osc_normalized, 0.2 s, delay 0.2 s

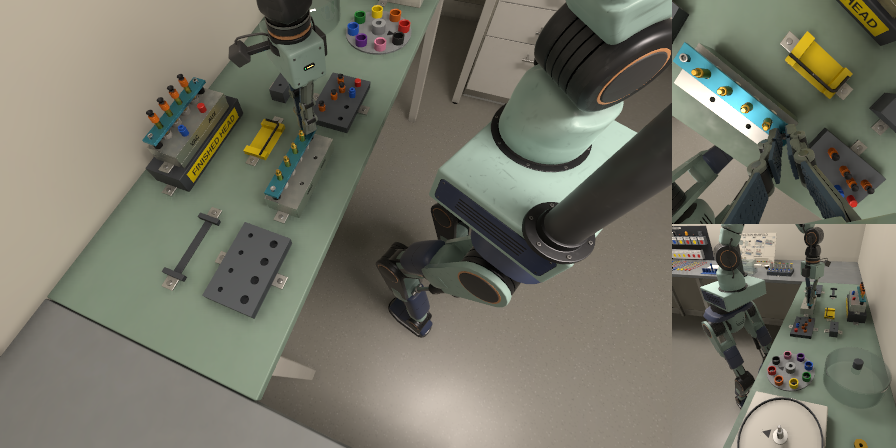R 368 210 943, 0 0 -100, 98 -19 0, 8. Camera -26 465 1430, 35 -27 -90, -68 -73 -5

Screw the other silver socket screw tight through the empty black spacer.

[0.000, 0.000, 0.000, 0.000, 0.000, 0.000, 0.66]
